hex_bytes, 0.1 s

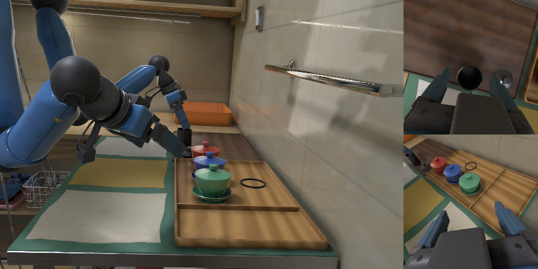R -74 185 723, 50 57 65, 79 0 -61, 94. L -48 260 1351, 43 90 8, 17 0 -98, 80. Base. Camera 1159, 1 22 98, 100 -6 0

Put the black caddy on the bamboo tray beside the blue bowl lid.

8008008008008008000007EA7FF846800800800253800800800
